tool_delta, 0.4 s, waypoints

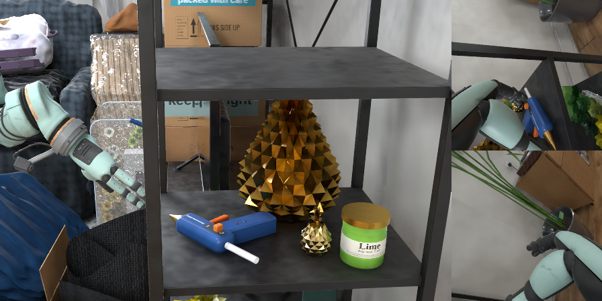R -385 210 450, 89 -7 45, 43 43 -79, 81, tips 13 -10 103, 18 89 104, 3 90 105. L -163 373 833, 48 80 36, -68 8 73, 81, tips 13 11 103, 18 -88 105, 4 -90 105. Camera 1125, 0 33 94, 100 -1 0

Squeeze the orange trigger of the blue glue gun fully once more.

R500500500500500500500 L518524485499500500500t500501500i500498499m500500500
